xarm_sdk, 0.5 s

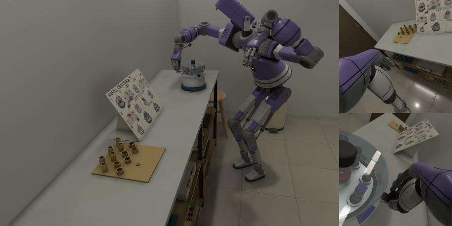R 510 -276 146, 0 0 -100, 69 72 0, 18, tips 15 30 124, 24 63 125, 6 63 125, -10 43 55. L 330 400 340, 0 0 -100, -92 -39 0, 96, tips 15 12 123, 21 -106 124, 4 -106 125, -13 -107 122. Base. Camera 1119 1519 731, -25 -86 -45, -95 31 -7
right.set_servo_cartesian([509.9, -276.3, 146.5, -179.9, 0.0, 136.2])
right.set_gripper_position(156)
right.move_thumb(14.8, 30.4, 124.0)
right.move_index(24.0, 63.0, 125.1)
right.move_middle(6.0, 63.1, 125.1)
right.move_ring(-9.9, 43.1, 55.3)
left.set_servo_cartesian([330.2, 399.9, 340.4, 180.0, 0.0, -67.1])
left.set_gripper_position(850)
left.move_thumb(15.1, 12.0, 123.1)
left.move_index(21.1, -105.7, 124.2)
left.move_middle(4.0, -106.2, 125.3)
left.move_ring(-12.5, -106.9, 121.5)
base.move(0.0, 0.0, 0.0)

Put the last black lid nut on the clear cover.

right.set_servo_cartesian([509.9, -276.3, 140.6, -180.1, -0.1, 136.2])
right.set_gripper_position(186)
right.move_thumb(14.9, 29.1, 124.1)
right.move_index(24.1, 65.3, 125.3)
right.move_middle(6.0, 65.2, 125.2)
right.move_ring(-9.9, 42.7, 55.7)
base.move(0.1, 0.1, 0.0)
